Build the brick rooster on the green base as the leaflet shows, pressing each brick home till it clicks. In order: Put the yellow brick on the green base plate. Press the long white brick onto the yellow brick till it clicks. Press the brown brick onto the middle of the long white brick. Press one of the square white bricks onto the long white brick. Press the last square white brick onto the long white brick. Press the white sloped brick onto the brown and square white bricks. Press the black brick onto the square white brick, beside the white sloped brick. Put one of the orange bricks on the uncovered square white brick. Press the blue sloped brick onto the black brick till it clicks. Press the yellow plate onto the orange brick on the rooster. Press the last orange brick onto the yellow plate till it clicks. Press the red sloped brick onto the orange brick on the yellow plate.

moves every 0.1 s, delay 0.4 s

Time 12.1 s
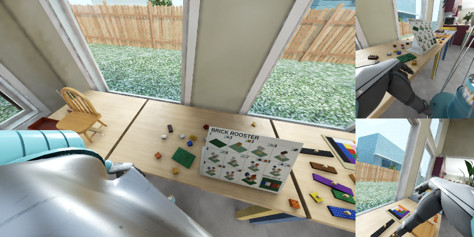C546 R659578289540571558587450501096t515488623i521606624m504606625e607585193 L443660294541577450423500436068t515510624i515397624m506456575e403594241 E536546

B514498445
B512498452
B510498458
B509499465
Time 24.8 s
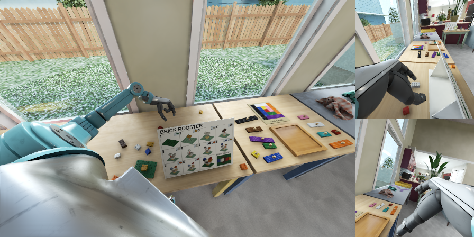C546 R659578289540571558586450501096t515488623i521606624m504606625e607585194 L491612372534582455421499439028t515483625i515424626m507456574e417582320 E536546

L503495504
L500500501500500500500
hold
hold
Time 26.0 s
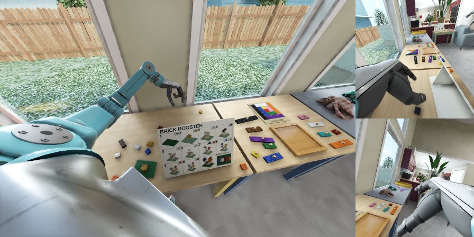C546 R659579289540571558587450501096t515488623i521606624m504606625e605589195 L498603380529583453415500447028t515483625i515424626m507456574e432577330 E536546

R500524500e493531506 L501525500e500525501
R500521501e496528506 L500522500e499524501
R500521501e497527506 L499520500e499523501
R500520500e498526505 L500519500e499523502
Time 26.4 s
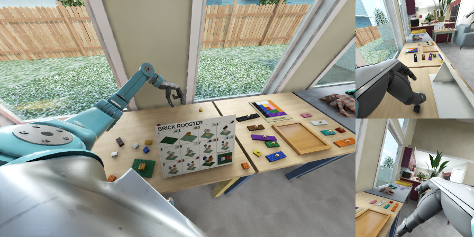C546 R658580287540571558587450501096t515488623i521606624m504606625e600594196 L496605379529583453415500447028t515483625i515424626m507456574e430580328 E536546

R500520500e498526505 L500521500499500500500e499523502
R500520500e498526505 L500521500e499523502
R500522500e497527505 L500521500e498524502
R500523500e497528506 L500522500e498525501
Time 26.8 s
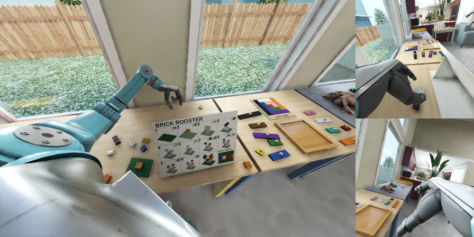C546 R656581284540571558587450501096t515488623i521606624m504606625e596596195 L494605376529583453415500447028t515483625i515424626m507456574e428580325 E536546

R501523500e497528506 L500523500e498525501
R500521500e498527506 L500521500e498524502
R500521500e498527506 L500520500e498524502
R500521500e498527507 L500521500e498524502
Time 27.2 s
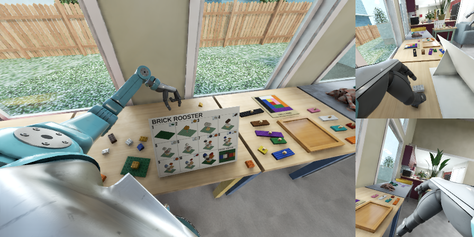C546 R654581282540571558587450501096t515488623i521606624m504606625e593600194 L493605373529583452415499447028t515483625i515424626m507456574e425582324 E536546

R500523500e496528507 L500523500e498524501
R500521500e497527507 L500522500e498524501
R500521500e497527507 L500521500e498523502
R500520500e497527507 L500520500e498523502
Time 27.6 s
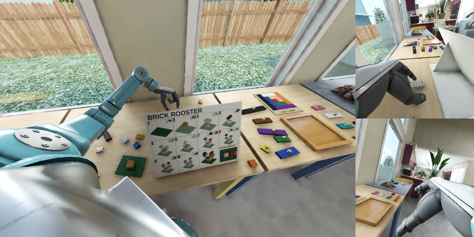C546 R652581278540571558587450501096t515488623i521606624m504606625e590601193 L490605370529583452415499447028t515483625i515424626m507456574e422582321 E536546

R500520500e497527508 L500520500e497523502
R500520500e496528509 L500521500e497523502
R499520500e495528510 L500520500e497523502
R500516499e497526511 L500515500e497522502
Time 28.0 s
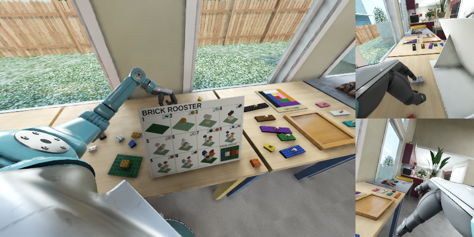C546 R649580275540571558587450501096t515488623i521606624m504606625e586604193 L488605366529583452415499447028t515483625i515424626m507456574e419584318 E536546

R500510499e498522512 L500510500501500500500e497517502
R500505500e496514511 L500506500e497510501
R499501500e495506507 L499501499
hold
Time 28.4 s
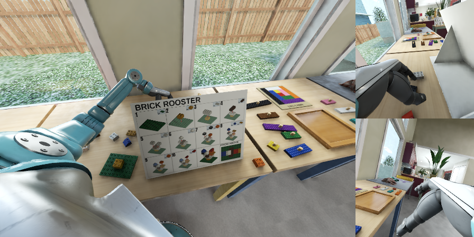C546 R646579270540571558587450501096t515488623i521606624m504606625e581605192 L485603362529583452415499447028t515483625i515424626m507456574e414582315 E536546

L500501500
hold
hold
L515501504500503500500
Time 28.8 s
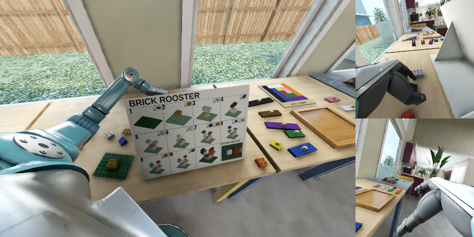C546 R645576269540571558586450501096t515488623i521606624m504606625e579606194 L483601361529583453415500447028t515483625i515424626m507456574e412582314 E536546

L532501509500506500500
L544504513501510500500
L547507515502513500500
L542510512502512501500
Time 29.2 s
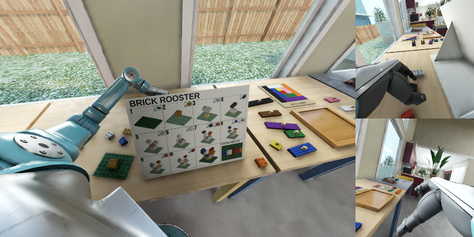C546 R645577269540571558587450501096t515488623i521606624m504606625e579606194 L486601362528583452414500449028t515483625i515424626m507456574e415582316 E536546

L533513509501509501500
L520515506501506500500
L511515503501504500500
L504513501
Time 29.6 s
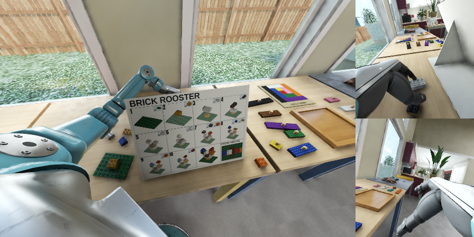C546 R645577269540571558587450501096t515488623i521606624m504606625e579606194 L504604367520584449407500464028t515483625i515423626m507456574e436579325 E536546

L501510501
hold
L500502500
hold
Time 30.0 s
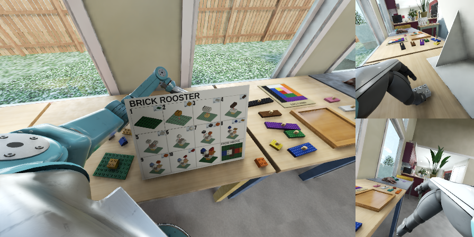C546 R645577269540571558587450501096t515488623i521606624m504606625e579606194 L510609368516584449405500470028t515483625i515423626m507456574e444577327 E536546

hold
hold
L499504500
L498508500t500496500i500504500
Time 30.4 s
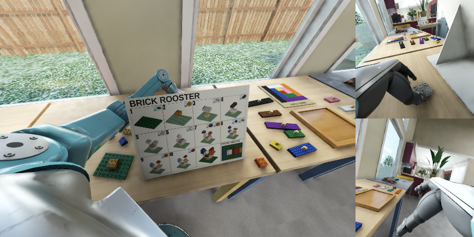C546 R645577269540571558587450501096t515488623i521606624m504606625e579606194 L510611369516584449405500470028t515483625i515423626m507456574e445578326 E536546

L499510500t500494500i500506500
L500509500i500506500
L500507500t500494500i500507500
L500505500t500495500i500507500
Lt500495500i500507500
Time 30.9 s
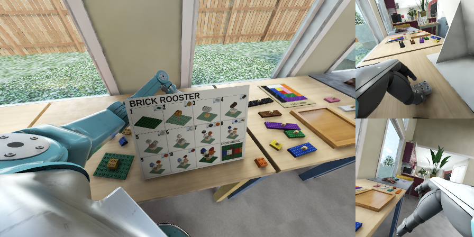C546 R645577269540571558587450501096t515488623i521606624m504606625e579606194 L509614369516584449405500470023t515480625i515427626m507456574e445578326 E536546

Lt500498499i501503499
Lt500492498i501509498m500500499
L500500500t501485496i503515495m500500497
L500494500t501480495i503519494
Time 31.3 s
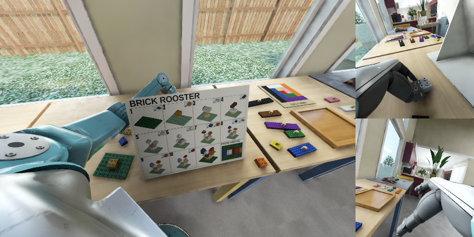C546 R645577269540571558587450501096t515488623i521606624m504606625e579606194 L509616369516584449405500470016t515476625i515433626m507456574e445579326 E536546

L498487500500499500500m500500497
L491482497500497500500m500500497
L481480494500494500500m500500497
L467482489500489500500m500500497
L455486485500485500500
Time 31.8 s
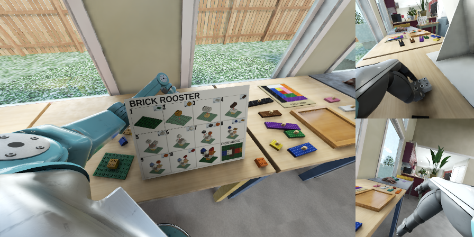C546 R645577269540571558587450501096t515488623i521606624m504606625e579606194 L509614368516584449405500470015t515475624i516434625m507456571e444578326 E536546

L449490483499483500500t502481494m500500497
L450491482499483499500
L451492482499484500500
L453494483499485500500m500500497
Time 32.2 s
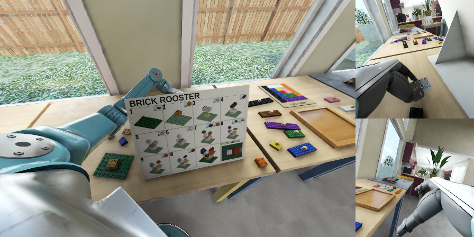C546 R645577269540571558587450501096t515488623i521606624m504606625e579606194 L499607365522585452409500458015t515475624i516434625m507456568e425582320 E536546

L461496485499489500500
L470497489499493500500
L483499494
L494500498500499501500
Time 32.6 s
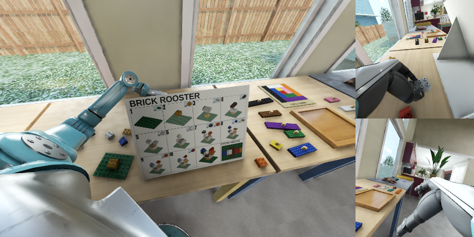C546 R645577269540571558587450501096t515488623i521606624m504606625e579606194 L476602357535585460424500435015t515475624i516434625m507456565e401582305 E536546

hold
Lt503481495m500499500
R500499500
R500494500e493498506 L500496500e501496500
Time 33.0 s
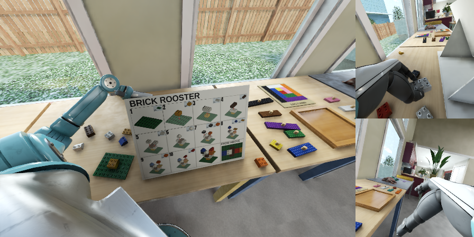C546 R645577269540571558587450501096t515488623i521606624m504606625e579606194 L468601354538584462429500430015t515475624i516434625m507456563e395581298 E536546

R500486499501500499500e486492512 L500487499e500489499
R499479499e484485514 L500479499500500499500e499480499
R499474499e487479515 L500474500e498476500
R500473499e489477514 L500474500e499475501
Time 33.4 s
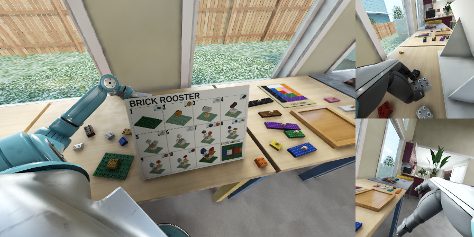C546 R645577269540571558587450501096t515488623i521606624m504606625e578606195 L468601355537585462429499430015t516475624i516434625m507455563e396581299 E536546

R500476499e490477510 L500476500e499477500
R500480500e491478507 L500479500e500478499
R500481501e491478506 L500481500e500479499
R500482501e491478506 L500482500e500479499
